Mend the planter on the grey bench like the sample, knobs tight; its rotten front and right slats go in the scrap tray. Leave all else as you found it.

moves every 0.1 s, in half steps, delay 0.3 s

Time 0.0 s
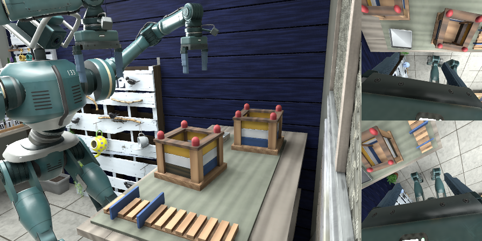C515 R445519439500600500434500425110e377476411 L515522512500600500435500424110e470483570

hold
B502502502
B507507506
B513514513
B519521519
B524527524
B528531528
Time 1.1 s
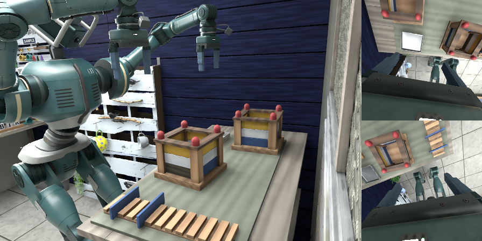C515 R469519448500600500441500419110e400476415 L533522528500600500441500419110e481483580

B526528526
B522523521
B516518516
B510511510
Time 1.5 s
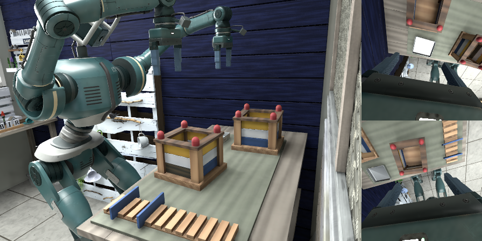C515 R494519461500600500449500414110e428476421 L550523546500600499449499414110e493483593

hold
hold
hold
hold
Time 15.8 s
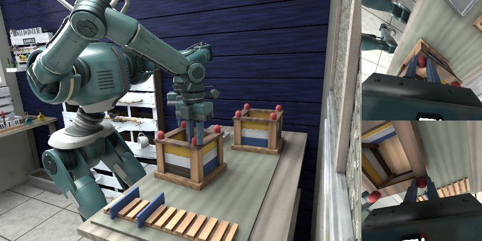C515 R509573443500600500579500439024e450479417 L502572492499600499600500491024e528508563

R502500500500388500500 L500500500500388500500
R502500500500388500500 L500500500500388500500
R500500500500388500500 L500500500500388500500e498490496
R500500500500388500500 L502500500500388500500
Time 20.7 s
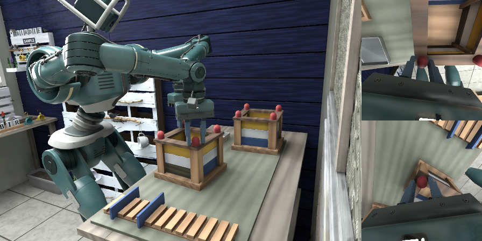C515 R510573443500600500401500487034e448499404 L502572493499600500424500435034e526499561

R498500500500612500500e502480508 L500500500502612500500
R500500500500614500500 L500500500500614500500
R500500500500612500500 L500500500500612500500
R500500500500612500500 L500500500500612500500e500504502
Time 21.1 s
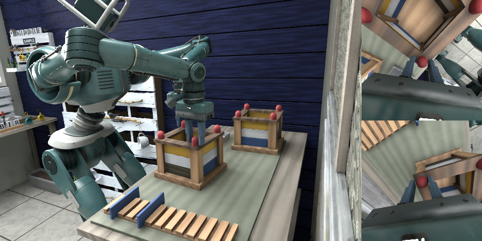C515 R510573443500600500431500572034e448497405 L502572492500600500403500522034e526501561

R500500500500612500500 L500500500500612500500
R500500500500612500500 L500500500500612500500
R500498500500612500500e502476512 L500500500502612500500e500504500
R500500500500612500500 L500500500502612500500
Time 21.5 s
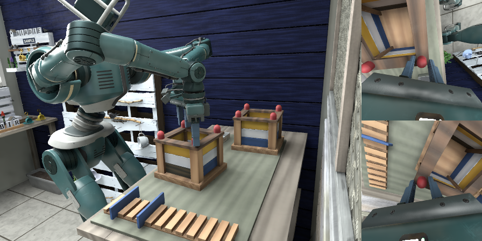C515 R510573442500600500507500600034e448494406 L502572492501600500451500587034e527502561

R500500500500612500500 L500500500500612500500
R500500500500612500500 L500500500500612502500e500504500
R500500500500612500500 L500500500500614500500
R500500500500612500500 L500500500500614500500
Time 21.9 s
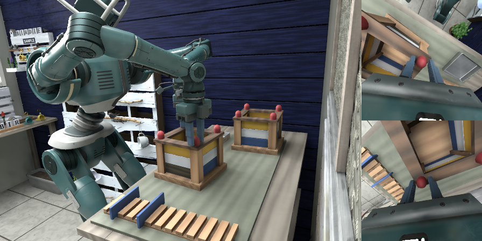C515 R510572443500600500572500569034e449489409 L502572492501600500522500598034e527503562

R500500500500612500500 L500500500500612500500
R500500500500602500500 L500500498500602500500e500500500
R500500500500588500500 L500500500500586500500
R500498500500558500500 L500498500500556500500
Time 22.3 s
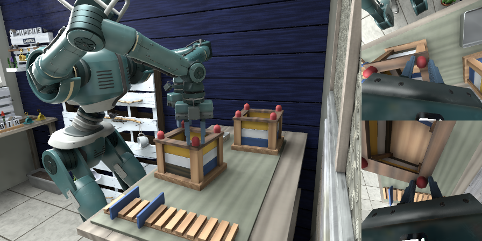C515 R509573442500600500600500493034e449485411 L502572492500600499587500549034e527505562

R500498500500524500500 L500498500500524500500
hold
hold
R500500500500500500482 L500500500500500500482
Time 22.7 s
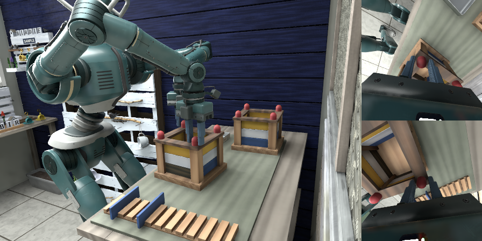C515 R510572442500600500569500428034e450482414 L502571492500600499598500479034e527505562

hold
hold
hold
R500500500500498500500 L500500500500498500500
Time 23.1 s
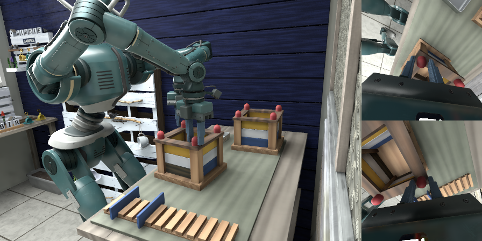C515 R510572442500600500568500426030e450482414 L502571492500600499597500476034e527505562

R500500500500476500500 L500500500500476500500
R500500500500446500500 L500500500500446500500
R500500500500418500500e498512488 L500500500500418500500e500494498
R500500500500398500500 L500500500500400500500
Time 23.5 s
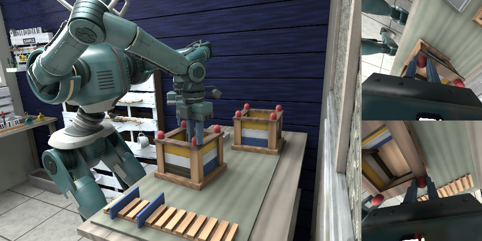C515 R509572443500600500568500427024e450482414 L502571492500600499597500477024e527505562

R500500500500390500500 L500500500500390500500e498490496
R500500500500388500500 L500500500500388500500
R500500500500388500500 L500500500500388500500
R500500500500388500500 L502500500500388500500e500494500
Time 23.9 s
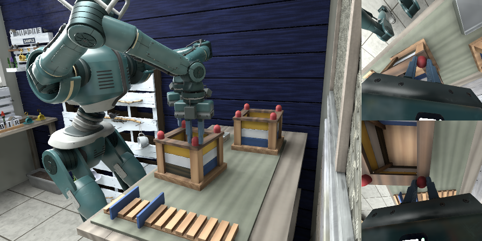C515 R509572443500600500593500464024e449485412 L502571492500600500598500522024e527505562

R500500500500388500500 L502500500500386500500
R500500500500388500500 L502500500498388498500
R500500500500388500500e498514492 L502500502498388498500e498492500
R500500500500388500500 L502502502500388500500
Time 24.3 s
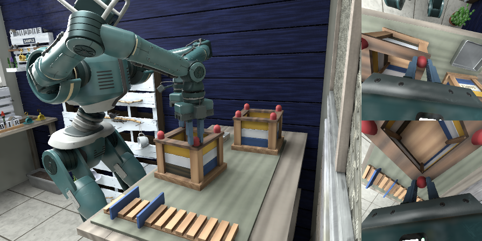C515 R509572443500600500584500554024e449489408 L502571492500600500541500591024e527503562

R500500500500388500500 L502502502500386500500
R502500500500388500500 L502502502500386500500e498492500
R502500500500388500500 L502502502500388500500
R502500500500388500500e496508494 L502502502500388498500
